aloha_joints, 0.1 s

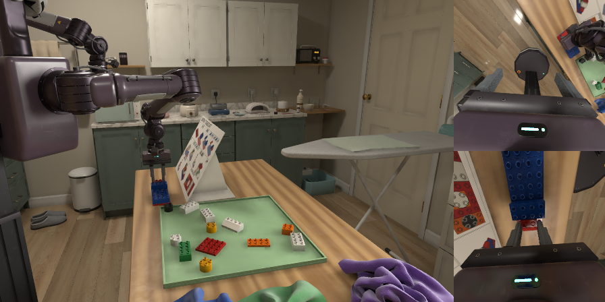R joints 93 30 -113 100 -68 -2 114, 451 -118 50, 0 0 -100, -71 71 0, 30. L joints 163 19 -128 119 -48 56 -173, 369 67 370, 0 0 -100, 0 -100 0, 110. Torso joints 738. Base. Camera -440 -956 497, 84 48 -27, 49 -87 -1
[2.850, 0.332, -2.229, 2.072, -0.846, 0.974, -3.012, 1.00, 1.615, 0.522, -1.977, 1.742, -1.186, -0.033, 1.990, 0.28, 0.738, 0.000, 0.000, 0.000]

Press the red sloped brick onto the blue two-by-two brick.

[2.847, 0.329, -2.232, 2.065, -0.845, 0.976, -3.017, 1.00, 1.597, 0.515, -1.986, 1.724, -1.171, -0.042, 1.979, 0.20, 0.737, 0.000, 0.000, 0.000]
